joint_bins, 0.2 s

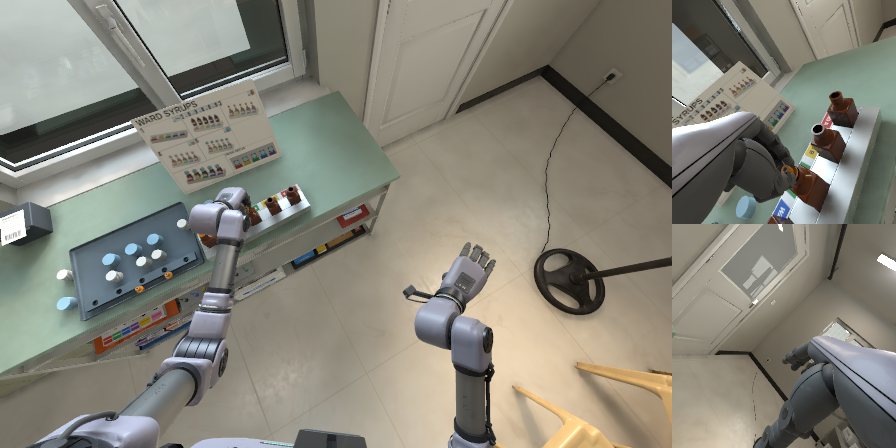R joints -26 7 135 139 58 -140, 390 -304 244, 37 -38 -85, 75 -42 52, 96, tips 15 -12 123, 26 105 124, 5 106 125, -16 106 122, -40 102 103. L joints 8 9 88 6 -54 5, 544 341 135, 7 0 -100, -99 -8 -7, 5, tips 15 -35 124, 21 -55 126, 5 -55 124, -12 -43 55, -28 -40 50. Torso joints 609. Base. Camera 216 6 916, 36 4 -93, 10 -99 0

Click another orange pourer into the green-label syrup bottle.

128 128 128 128 128 128 255 128 128 128 128 128 128 128 128 128 128 128 128 128 128 128 128 128 127 128 129 128 0 128 128 128 128 128 128 128 128 128 128 128 128 128 128 128 128 128 128 128
